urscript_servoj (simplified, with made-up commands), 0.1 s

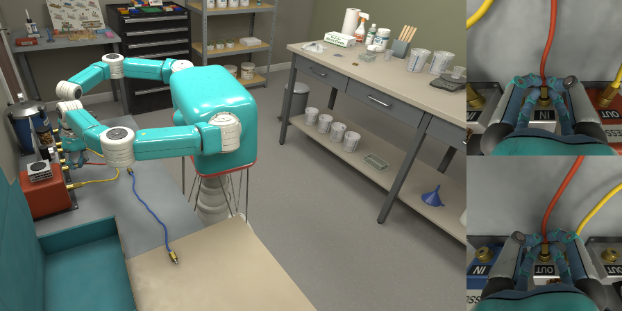R joints 87 48 -72 88 83 -80 3, 565 -166 49, 21 5 -98, 54 83 16, 13, tips 0 -9 121, 12 0 122, 0 17 122, -15 0 121. L joints 95 21 -72 70 -97 90 -147, 535 13 51, 12 4 -99, -82 57 -8, 13, tips 0 11 122, 11 0 122, 0 -16 122, -16 0 122. Torso joints 316. Base. Camera 352 1062 768, -31 -75 -58, -93 35 5
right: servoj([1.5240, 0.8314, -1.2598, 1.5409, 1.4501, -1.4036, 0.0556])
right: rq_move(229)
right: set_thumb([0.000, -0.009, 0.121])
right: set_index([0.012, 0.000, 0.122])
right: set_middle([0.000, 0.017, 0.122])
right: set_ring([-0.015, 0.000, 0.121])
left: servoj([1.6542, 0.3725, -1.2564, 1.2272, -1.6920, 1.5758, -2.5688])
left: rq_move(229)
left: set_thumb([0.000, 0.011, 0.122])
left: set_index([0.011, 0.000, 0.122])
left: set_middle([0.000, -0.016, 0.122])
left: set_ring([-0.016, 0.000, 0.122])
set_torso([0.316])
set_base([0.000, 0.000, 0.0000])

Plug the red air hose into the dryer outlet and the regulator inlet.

right: servoj([1.5255, 0.8269, -1.2592, 1.5268, 1.4456, -1.3996, 0.0503])
right: rq_move(255)
right: set_thumb([0.000, 0.020, 0.096])
right: set_index([-0.028, 0.000, 0.081])
right: set_middle([0.000, -0.024, 0.084])
right: set_ring([0.025, 0.000, 0.084])
left: servoj([1.6543, 0.3707, -1.2574, 1.2151, -1.6970, 1.5715, -2.5775])
left: rq_move(255)
left: set_thumb([0.000, -0.019, 0.096])
left: set_index([-0.028, 0.000, 0.080])
left: set_middle([0.000, 0.026, 0.082])
left: set_ring([0.025, 0.000, 0.083])
set_base([0.000, 0.000, 0.0002])
